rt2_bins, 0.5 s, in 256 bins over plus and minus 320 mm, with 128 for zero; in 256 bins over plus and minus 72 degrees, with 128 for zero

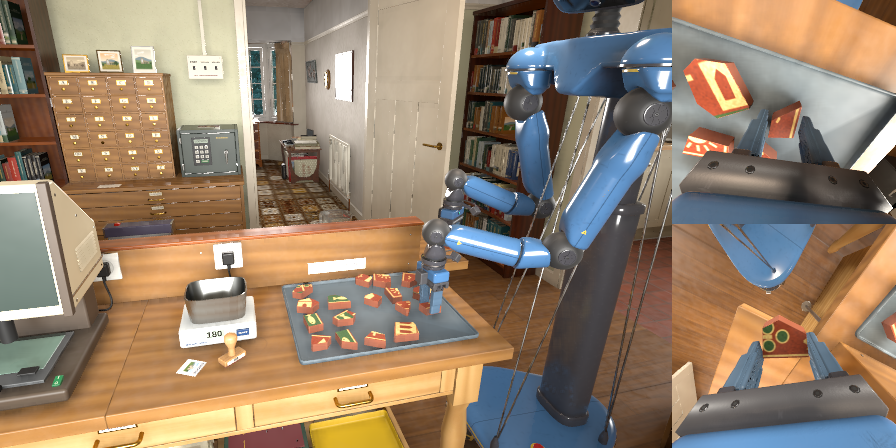R 268 -253 96, 0 0 -100, 76 65 0, 60. L 473 46 28, 0 1 -100, -15 99 0, 44. Base. Camera 951 993 642, -19 -92 -34, -98 20 0

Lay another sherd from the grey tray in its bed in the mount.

0 128 128 128 128 128 128 117 128 128 131 128 128 128 193 128 128 128
